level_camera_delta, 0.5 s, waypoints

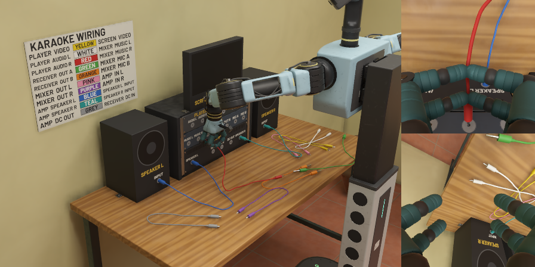R 677 825 2248, -30 95 6, -20 0 -98, 58, tips 19 -37 119, 19 37 119, -19 37 119, -19 -36 120. L 43 881 1793, -3 100 4, -68 1 -73, 0, tips 19 5 109, 19 -7 109, -19 -6 108, -19 6 108. Base. Camera 1015, 0 41 91, 100 1 0

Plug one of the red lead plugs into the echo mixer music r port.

R500500500500500500499t500500500i500500500m500500501r500500500 L493507505t500493494i500509493m500508494r500493494 B500500500
